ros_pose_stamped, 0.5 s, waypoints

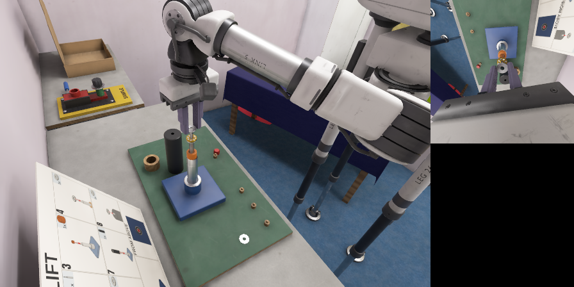R 724 -193 263, 0 -1 -100, 100 8 0, 23. Base. Camera 939 192 606, -44 -60 -67, -83 56 4
pose: {position: {x: 0.7236, y: -0.1929, z: 0.2635}, orientation: {x: 0.677, y: 0.736, z: -0.005, w: 0.002}}
gripper: {position: 0.0232}
base: {forward: 0.0000, left: 0.0000, turn_left: 0.000}

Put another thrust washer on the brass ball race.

pose: {position: {x: 0.7236, y: -0.1929, z: 0.2395}, orientation: {x: 0.677, y: 0.736, z: -0.002, w: 0.003}}
gripper: {position: 0.0002}
base: {forward: 0.0000, left: 0.0004, turn_left: 0.001}
